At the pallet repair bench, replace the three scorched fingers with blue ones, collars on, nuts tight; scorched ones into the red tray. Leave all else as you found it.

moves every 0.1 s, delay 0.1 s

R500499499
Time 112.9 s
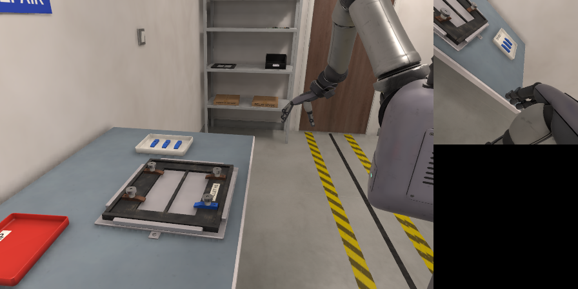C523 R574581487500600500409500542081t513490603i518589604m503590605r489590602e584484430

Rm500499500
Ri498500500m500484499r500491501
Ri496500500m500463488r500464495
Ri496500500m501453468r502447473
Ri497500500m502465463r502457456
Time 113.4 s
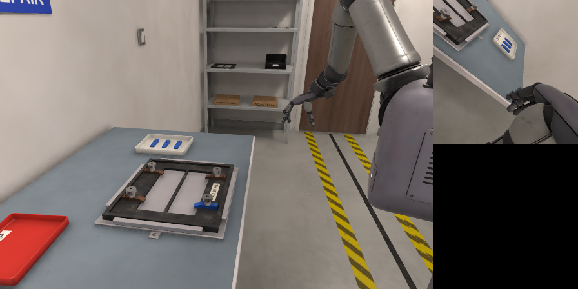C523 R574581487500600500409500542077t513490603i516589604m503571603r489576603e584484430

Rm501485473r502481464
Rr501496482
Rm500499495r500499494
Rm500500496r500500495
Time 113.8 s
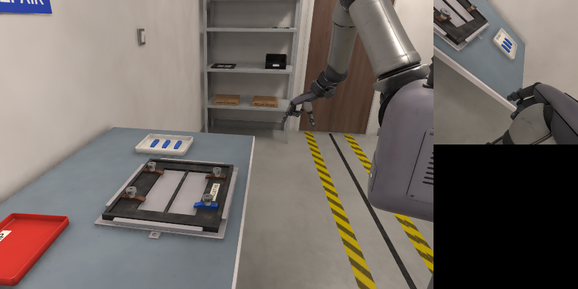C523 R574581487500600500409500542061t513489603i513589604m505537566r492533560e584484430

R499499499
R496499499500500501500r500501498
R491499498500500503500e497501500
R485499497500500505500e494502500
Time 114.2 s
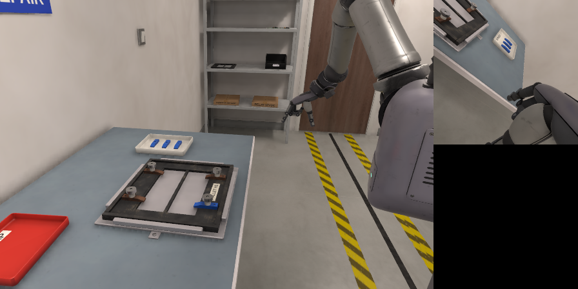C523 R573581487500600500409500542061t513489603i513589604m505537562r491533556e584484430

R479498496500501508500e491503499
R472497495499501510500e488504499
R465497494499501513500e486506499
R459496493499502515500e484507498
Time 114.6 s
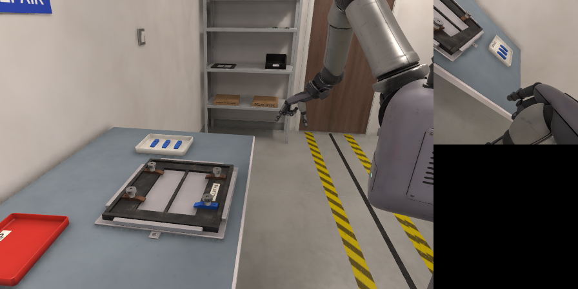C523 R566581485491600499410492543061t513489603i513589604m505537562r491534556e582485430

R454496492500502517500e481508498
R451494491500503520500e479509497
R448494490501503522500e477512497
R446493489501504523500e475514496
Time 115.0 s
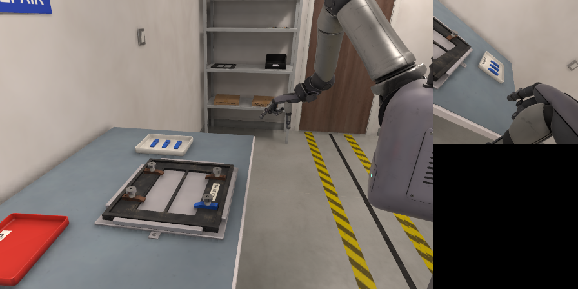C523 R551579483472596499414476545061t513489603i513589604m505537562r491534556e576487429

R446493488502505525500e473516495
R448493488502506526500e472518495
R451493487503508527500e471520494
R456494488503510527500e472521493
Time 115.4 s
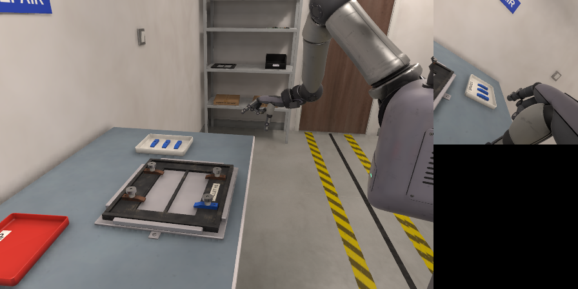C523 R533577480448585502426454549061t513489603i513589604m505537562r491534556e567491427

R462494489503513528500e473522493
R471493491501517528500e476521493
R480491494497522530500e480518493
R491489499491527532500e485513494
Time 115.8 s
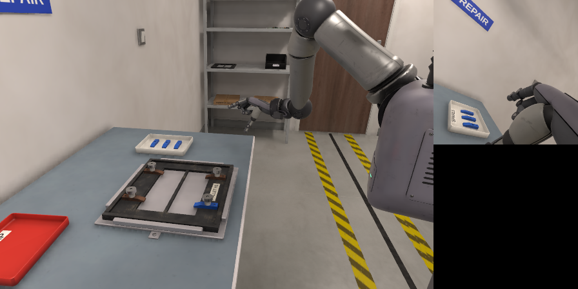C523 R520575477426566513451434557061t513489603i513589604m505537562r491534556e559498425

R502486504485532535500e492507496
R512483508479535538500e499500499
R519483511475537542500e505494501
R522484512474539543500e510490504
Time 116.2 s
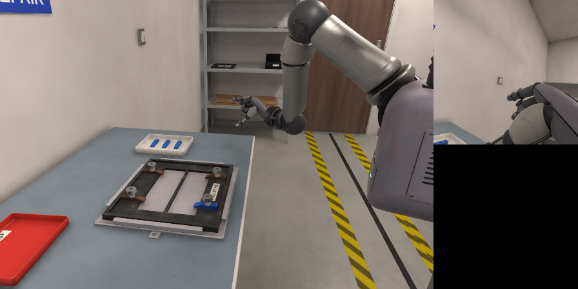C523 R519570478414542529493434575061t513489603i513589604m505537562r491534556e555501423

R520488509476539540500e513490506
R513494505480539532500e513491508
R502501497483538519500e511495509
R490509490484537504500e506500509
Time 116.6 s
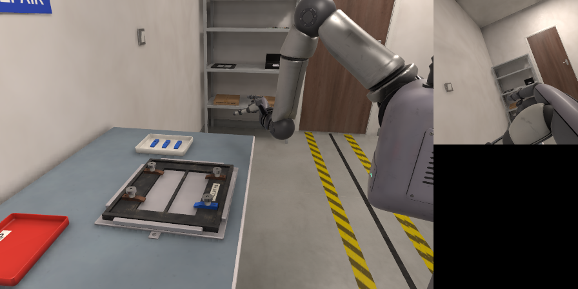C523 R526565483422515561555469578061t513489603i513589604m505537562r491534556e559498425

R480514482482532489500e502504509
R475518477479526479500e499507508
R475519472475520474500e498508508
R476519469473514472500e497509507
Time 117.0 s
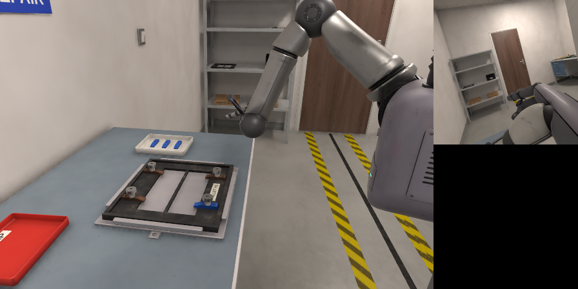C523 R521570479450535579576475560061t513489603i513589604m505537562r491534556e560498427

R477518466470509473500e497509506
R478517463468505474500e497508506
R480514461467502476500
R481511460467499479500
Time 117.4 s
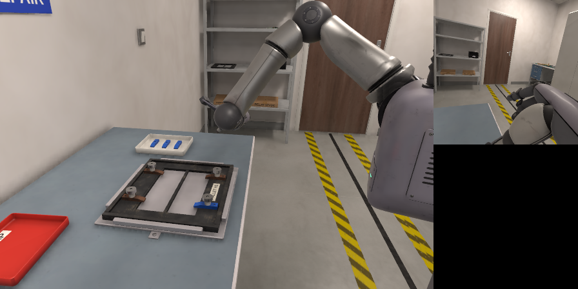C523 R514578468474570566575471560061t513489603i513589604m505537562r491534556e559501429

R482509460467496481500
R483506461468494484500
R485503463470493487500
R486501465472493489500
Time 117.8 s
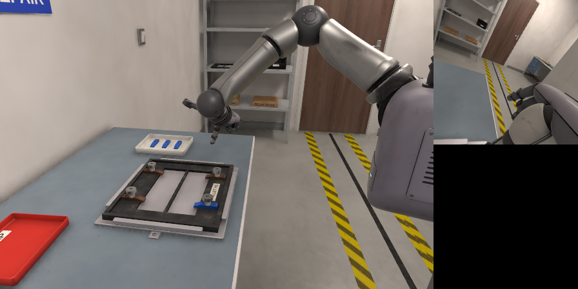C523 R509581454490593536567480571061t513489603i513589604m505537562r491534556e558503431

R488499469476493491500e499504502
R490497473479493493500e499502500
R492497477483494495500
R494497482487495497500
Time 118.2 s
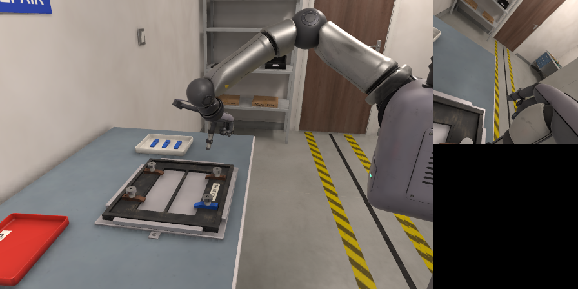C523 R506582444498599510560493580061t513489603i513589604m505537562r491534556e558505432

R496497488491497498500
R498498493495498499500
hold
hold
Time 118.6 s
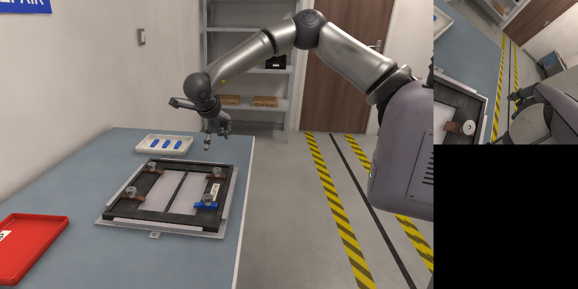C523 R504581440500600500557500582061t513489603i513589604m505537562r491534556e558505432

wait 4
R501498499
hold
hold
hold
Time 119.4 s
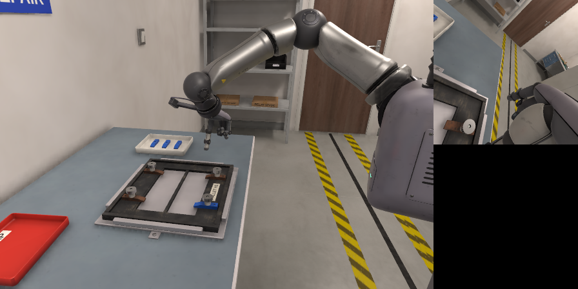C523 R504581440500600500557500582061t513489603i513589604m505537562r491534556e558505432

hold
R500503498e500503500
R500510498e500511500
R500519498e500519500
R500525499e500525500
R501526499e500526500
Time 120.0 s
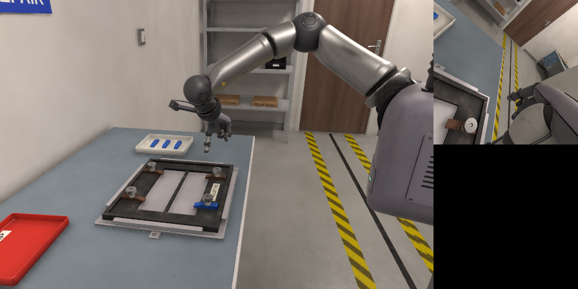C523 R504583440500600500557500582061t513489603i513589604m505537562r491534556e558508432

R501520499e501522500
R501511499e501513500
Re501506500
hold
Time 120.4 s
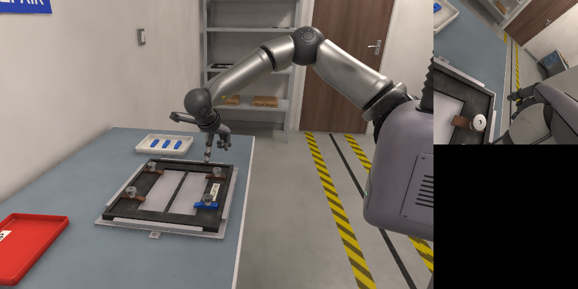C523 R504591440500600500557500582061t513489603i513589604m505537562r491534556e558515432

hold
R500500499
hold
Rt500502501i500498501
R500500499500505500500t500511501i500490501
R500501499500512500500t500512501i500489501
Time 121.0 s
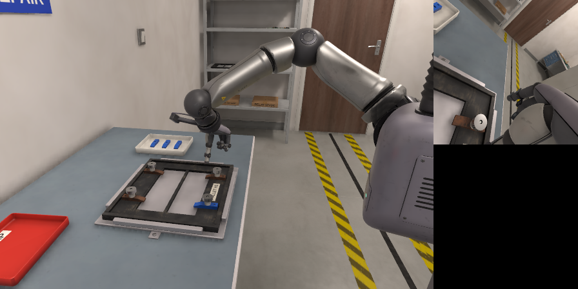C523 R504591440500600500557500582059t513490604i513588604m505537562r491534556e558516432

R500502500500525500500t500511500i500487500
R500503501500537500500t500507499i500488500
R500505501500547500500t500506499i500487500
R500505500500553500500t500511500i500494500
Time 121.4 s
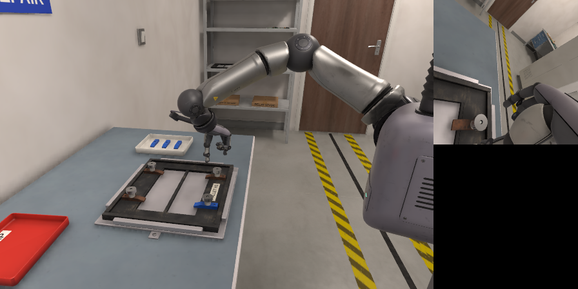C523 R504592440500600500577500563037t513504605i513570605m505537562r491534556e556519432

R500506500500557500500t500511500i500495500
R500506500500558500500t500509500i500490499r500500499
R500506501500558500500t500499500i500499500r501500500
R500505501500558500500t500504499i500495499r501500500
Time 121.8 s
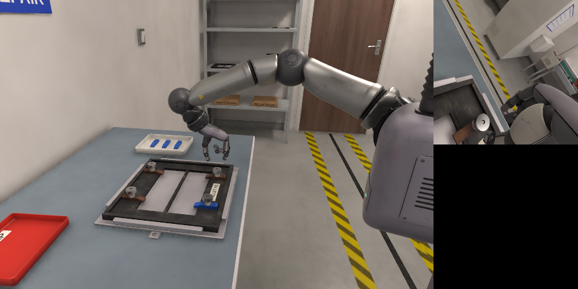C523 R504594440500600500600500506021t513515605i513561605m505537562r492534555e551527432

R500505501500558500500t500501500i500503501r500500501
R500505501500558500500t500501500i500502500r499500500e512515523
R500505500500557500500e520515531
R501505501500555499500e527514535
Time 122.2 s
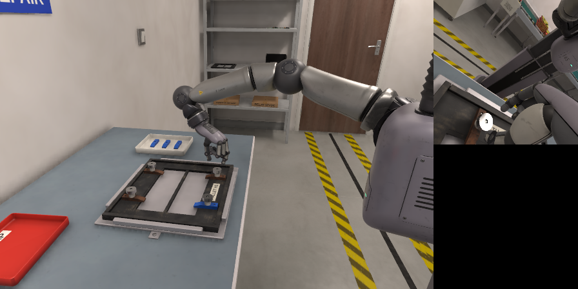C523 R504596441499600500584501446022t513516605i513563605m505537562r492534556e552534437

R501504501500547499500e527512532
R501502500500536500500e524508526
R500501499500522500500
hold
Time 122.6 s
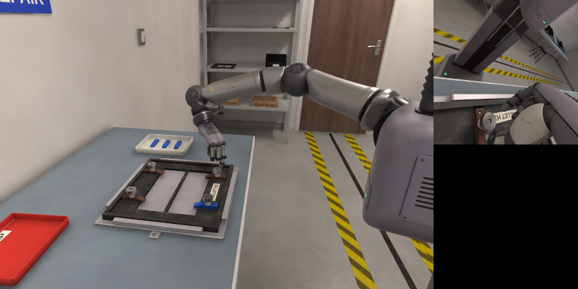C523 R504597442500600500548500412022t513515605i513563605m505537562r491534555e559538447

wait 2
R501499499
hold
R501499499500503500500
R501500499500508500500
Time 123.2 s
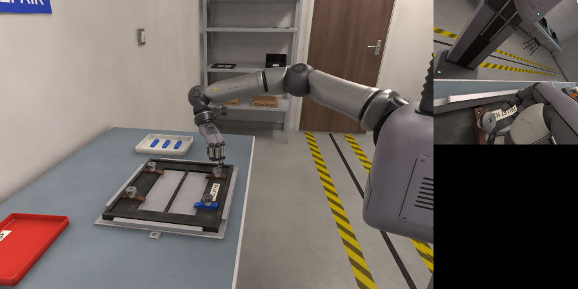C523 R504598441500600500543500410022t513515605i513563605m505537562r491534555e562538449

R501501499500517500500e515503512
R501502499500530500500e525505520
R501503499500541500500e537507526
R501502499500548500500
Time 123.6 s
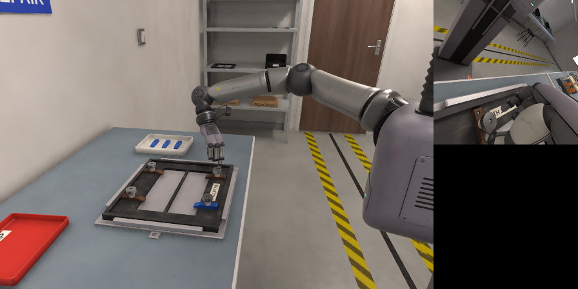C523 R504598441500600500528500404022t513515605i513563605m505537562r491534555e565539452

R501502498500547500500
R501501498500539500500
R501503497500527500500
R501508498500516501500
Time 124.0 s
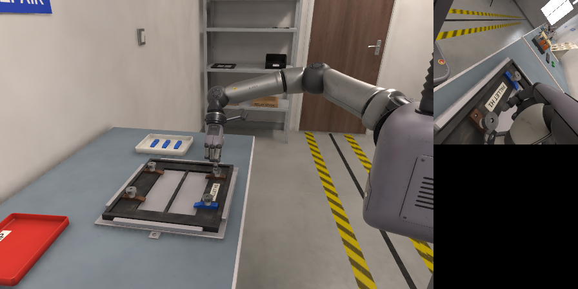C523 R504599441500600501479501402022t513515605i513563605m505537562r491534555e577539459

R501511499
R501512499
R500509499500500500500
hold
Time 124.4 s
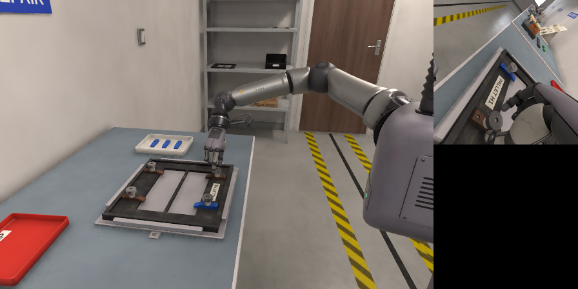C523 R504602441500600500466500406022t513515605i513563605m505537562r491534555e581539461

R500502499
hold
hold
R500499499500499500500t500503500i500499500
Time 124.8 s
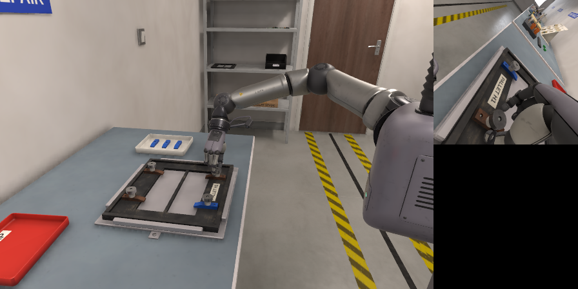C523 R504604441500600500466500406022t513515605i513563605m505537562r491534555e580540460

R500499499500497500500t500505500i500496500
R500499499500496500500t500505500
R500499498500495500500t500505500i500496500
R501499499500495500500t500504500i500496500
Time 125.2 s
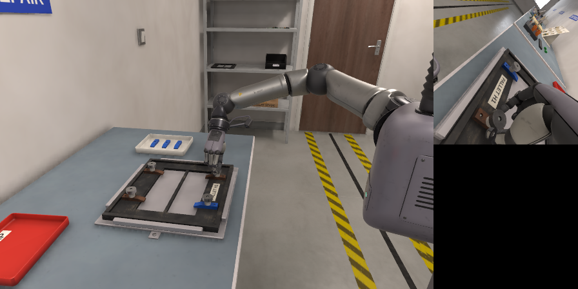C523 R504604441500600500469500405016t513520605i513560605m505537562r491534555e580540460

R501499499500495500500t499504500
R500499499500494500500t499499500i499496500
R500499498500490500500t500503499i500498499
R500500499500482500500t501509497i501492498m500500499r500500499
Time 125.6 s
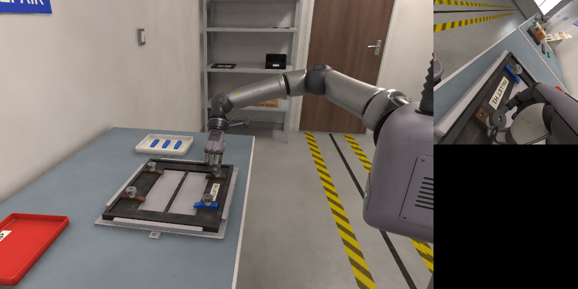C523 R504604441500600500475500403013t513521605i513558605m505537562r491534555e579540460

R500500499500471500500t502516495i502487496m501500497r500500497
R500499499500456500500t501515496
R500499498501443500500i502486496m500500497
R500499498500434500500m500500497r500500498
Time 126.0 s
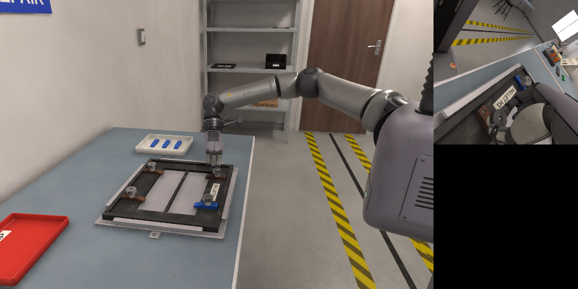C523 R504604441500600500509500400010t514524604i513557605m506537559r491534553e572542457

R501499498500429500500i502485496r500500498
R501499498500428499500t500514496m500500497r500500498
R501499499500427499500r500500498
R501499499500428499500m500500498r500501498
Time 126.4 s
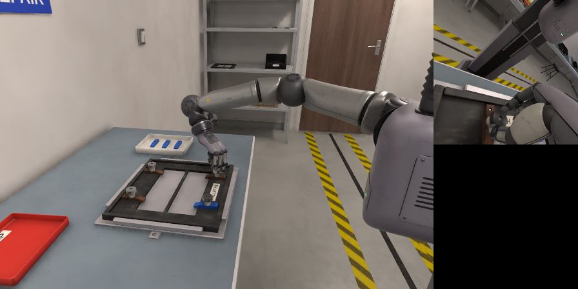C523 R504604441499600500575501434010t513524604i513557605m505537556r491534551e557545446

R500499499500428500500t501515495m500500498r500501498e485479478
R500499499500428500500t501512496i502488496r500501498
R501499499500427500500t500507498i501493498m500501498
R501499500500427499500r500501499e509468499
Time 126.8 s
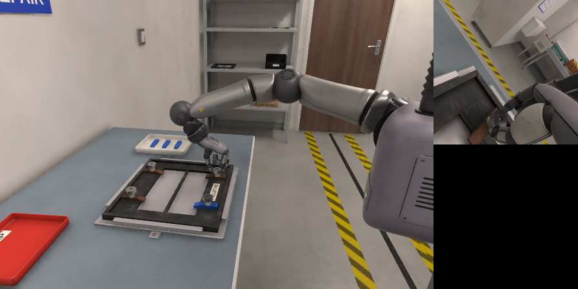C523 R504604441499600500600501507010t513524604i513557605m505537554r491535548e551540438

R501499500500427499500r500501499
R501499500500428500500t501509498i502490498r500501499
R501499499500428500500t501511497i502489497
R500499499500428500500t502514496i502488497
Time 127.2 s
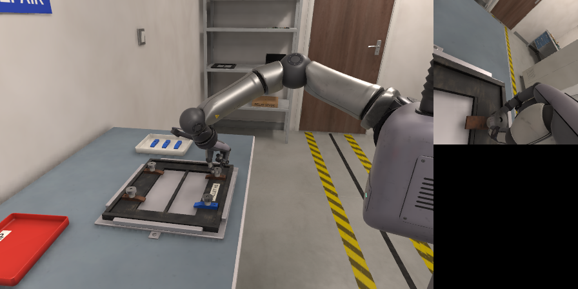C523 R504604441500600500565500576011t512523604i513556605m505538552r491536547e555531439

R500499499500428500500t502516495i502487496
R500499499500428500500t502517495i502487496
R500499499500427500500
R500499499500427500500
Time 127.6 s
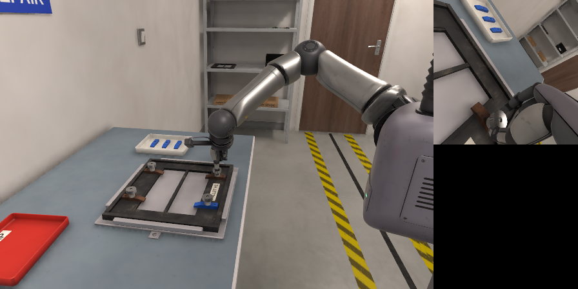C523 R504604441500600499491501600011t512523604i513555604m505538552r491536547e565523445

R500499499500427500500
R500499499500428500500
R500499499500431501500
R500499499500444501500e537508517
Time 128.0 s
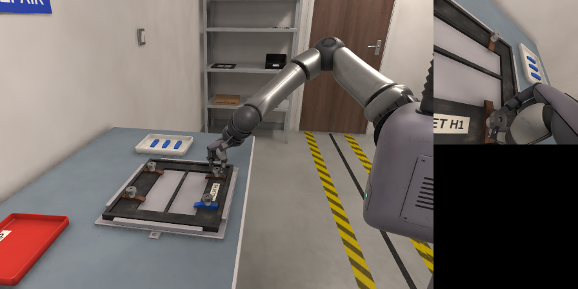C523 R505604441501600499423501563011t512523604i513556604m505538552r491536547e580522454

R500499499500460502500
R499499499500478501500t502513496i502489497
hold
Rt501508498i501494499
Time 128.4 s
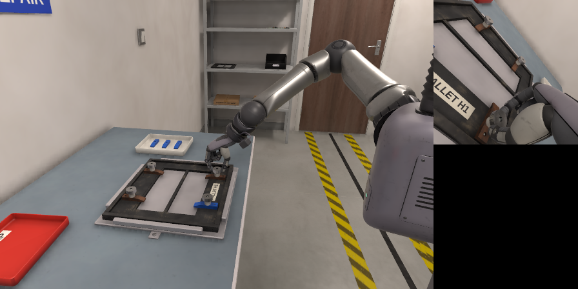C523 R505604441500600500403500525011t512524604i513556605m505538552r491536547e589524459

Rt501507498
R500499499t501509498i500493498
Rt502511497i501491497
Rt501506499i501495499
R500499499501503500500t499500500i501500500
R500499499500506500500t500498500i500502500
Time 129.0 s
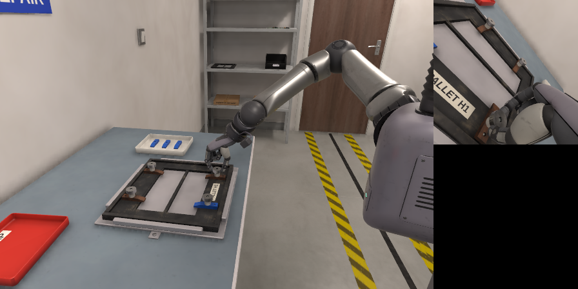C523 R505604441500600500403500523011t512523604i513556605m505538552r491536547e590524459

R500499499500510500500t500497500i500503500
R500499499500518500500t500497500i500504500
R500500499500529500500t500497500i500502500
R500500498500543500500i500501500m500499504r500499504
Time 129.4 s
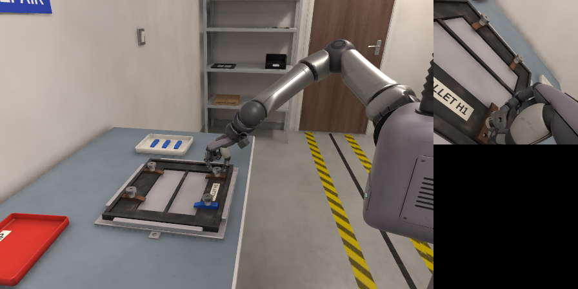C523 R505603441500600499405500533016t512520604i513559605m505538552r491536547e589523458

R500500499501556500500t501498500i500501500m500500505r500498505
R499499499501565500500m500500506r500498506e454496477
R500499499501570500500i499501500m500500505r500499505
R500499499501572500500m500499504
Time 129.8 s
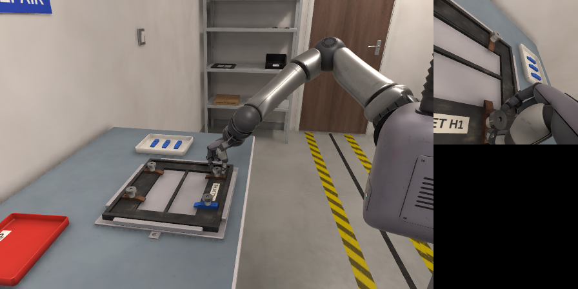C523 R505604441501600499429501570019t512518604i513561605m505537556r491534551e578522453

R500499498501572500500m500499503
R501499498501572500500r500500501
R501499497501572500500
R501499498501572500500
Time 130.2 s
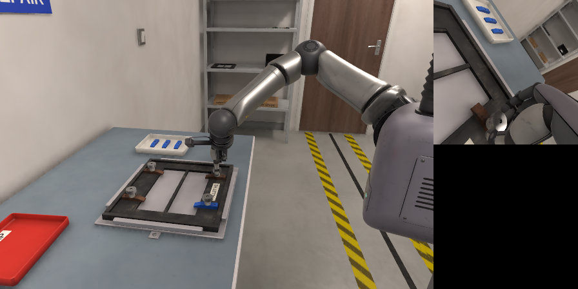C523 R504604442500600499509501600019t513517604i512562605m505536562r491534555e564524444

R500499498500572500500
R500499498500572500500
R500499498500571500500
R501499498500571499500
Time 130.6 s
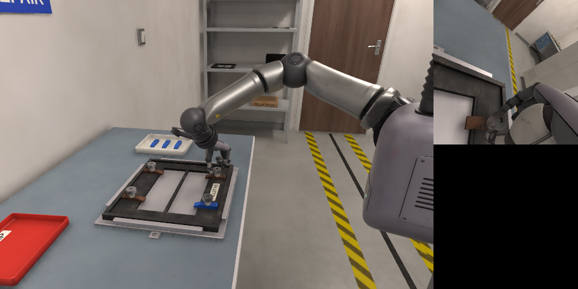C523 R504604441499600500578501563019t513517604i512562605m505536562r491534555e554531438

R501499499500572500500
R501499499500572500500
R501499500500572500500
R501499500500572500500
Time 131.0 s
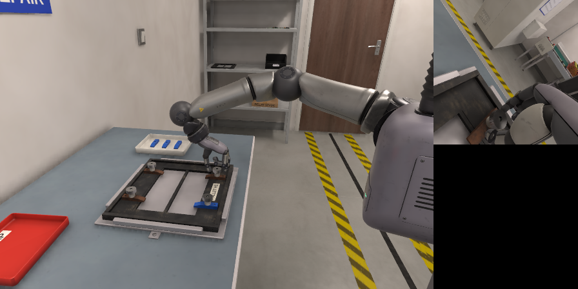C523 R504604441499600500599501489019t513517604i512562605m505536562r491534555e551539438

R500498499500572500500
R501498499500572499500
R501498499499572499500e544501540
R501498499499572500500e556500542
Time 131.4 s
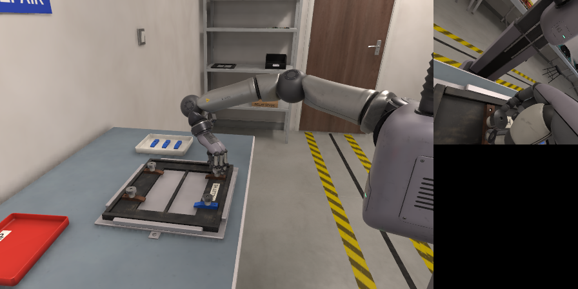C523 R504604441499600501563501422019t513517604i512562605m505536562r491534555e557541446

R500498499499573500500
R500498499500573500500
R500498498500573500500
R501498497499563501500
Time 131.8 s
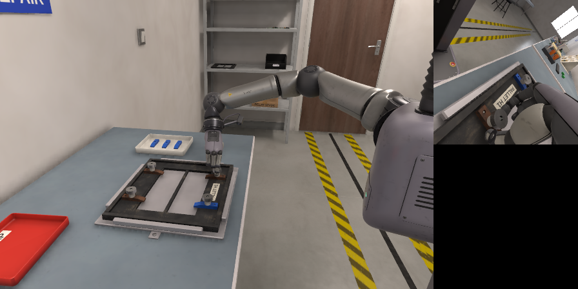C523 R504604442500600501498501400019t513517604i512562605m505536562r491534555e575540458

R500498497498548501500
R500498498498530501500
hold
hold
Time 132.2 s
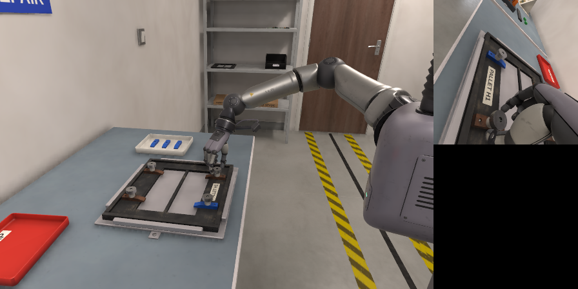C523 R505604441500600500435500424019t513517604i512562605m505536562r491534555e587535462

R500499499500502500500
R500499499
hold
Rt500504500i500497500
R500499499501499500500t500505500
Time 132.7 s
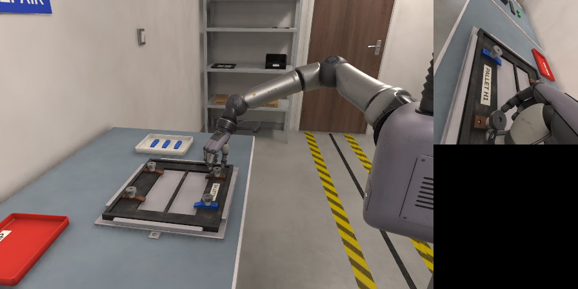C523 R504604441500600500431500428019t513517604i512562605m505536562r491534555e588535462

R500499499501497500500i500497500
R500499499500496500500t500504500i500497500
R500499499500495500500t500501500i500497500
R500500499500495500500t500499500i500497500
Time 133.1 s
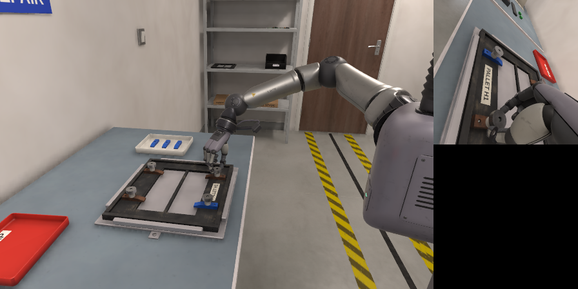C523 R504603441500600500433500426013t513522605i513558605m505536562r491534555e588535462

R500500499500495500500t500502499i501499500
R500500499500493500500t500509498i501493499m500500499r500500499
R501499499500490500500t501516496i502487496m500500497r500500497
R500499498500482500500t501516495i502485495
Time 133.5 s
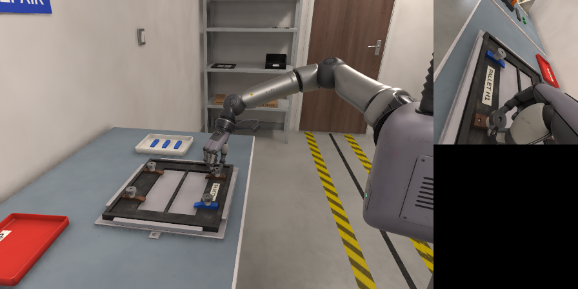C523 R504604441500600500438500422011t513523604i513556605m506536561r491534555e587536462

R500499498500472500500t501516495i502485495m500500497
R500499498500456500500m500500497r500500498
R500499499500442500500r500500498
R500499498500433500500m500500497r500500498
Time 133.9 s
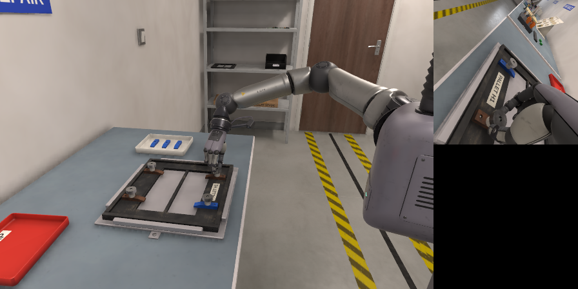C523 R504604441500600500467501406009t513524604i513556605m506536557r491534551e581538461

R500499498500428500500r500501498
R501499498500427500500
R501499499500427500500m500501498r500501498
R501499499500427499500
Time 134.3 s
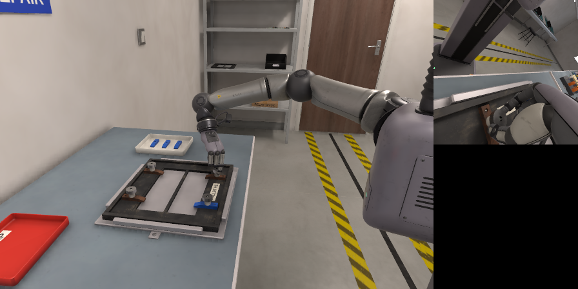C523 R504604441499600501542501409009t514524604i513556605m506536555r491535549e564543452

R501498499500427499500
R501498498500426499500t500515496m500501499r500501499
R500498499500426499500e486483479
R500499499500427499500e493471482
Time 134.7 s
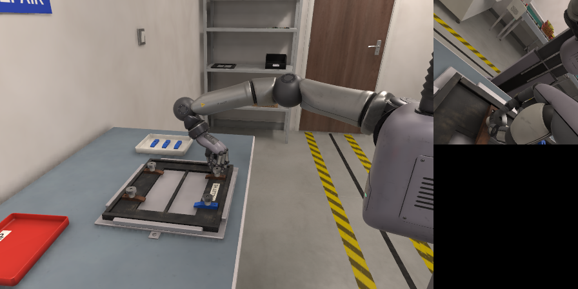C523 R504604441499600500595501467010t514524604i513556605m506538553r491536548e553544441

R501498499500427499500
R501499500500427499500
R501499500500427499500
R501499500500427500500
